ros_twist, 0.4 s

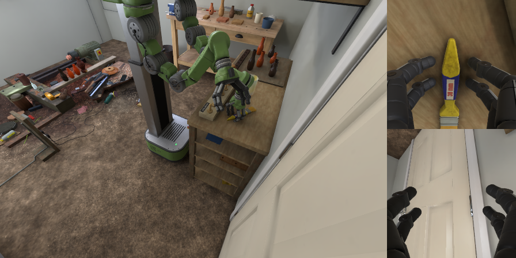R 620 -335 1091, 55 -47 -70, 65 76 0, 100, tips 18 -58 146, 18 58 147, -18 58 147, -18 -57 146. L 598 -93 816, -1 1 -100, -86 52 2, 45, tips 19 31 146, 18 -31 146, -18 -32 146, -18 31 146. Base. Camera 719 -859 1514, -31 59 -75, 88 48 1

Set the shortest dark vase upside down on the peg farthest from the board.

right_twist: {linear: {x: 0.000, y: 0.000, z: 0.000}, angular: {x: 0.00, y: 0.00, z: 0.00}}
right_gripper: {position: 0.100}
right_thumb: {thumb_x: 0.000, thumb_y: 0.000, thumb_z: 0.000}
right_index: {index_x: 0.000, index_y: 0.000, index_z: 0.000}
right_middle: {middle_x: 0.000, middle_y: 0.000, middle_z: 0.000}
right_ring: {ring_x: 0.000, ring_y: 0.000, ring_z: 0.000}
left_twist: {linear: {x: 0.001, y: 0.004, z: 0.000}, angular: {x: 0.00, y: 0.00, z: 0.00}}
left_gripper: {position: 0.046}
left_thumb: {thumb_x: 0.000, thumb_y: 0.000, thumb_z: 0.000}
left_index: {index_x: 0.000, index_y: 0.002, index_z: 0.000}
left_middle: {middle_x: 0.000, middle_y: 0.002, middle_z: 0.000}
left_ring: {ring_x: 0.000, ring_y: 0.000, ring_z: 0.000}
cmd_vel: {linear: {x: 0.000, y: 0.000}, angular: {z: 0.000}}
